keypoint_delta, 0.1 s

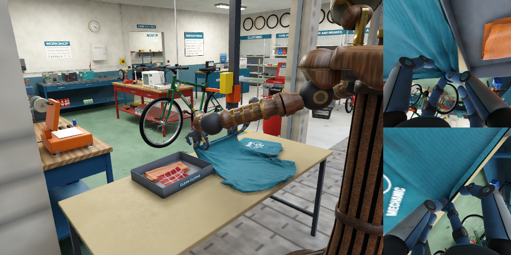R 329 646 1951, -48 87 11, -56 -41 72, 0, tips 0 -11 182, 55 0 179, 2 7 183, -55 0 178. L 26 650 1684, -5 87 49, -42 43 -80, 0, tips 0 8 179, 55 0 179, 0 -12 179, -54 0 179. Base. Camera 789, -1 29 96, 100 3 0

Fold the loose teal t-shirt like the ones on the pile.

R481527516500499510500498510t500536473i500500500m498449459r500500500 L492513512494502497498498504t500471478i501500501m501541466r499500501 B500500500
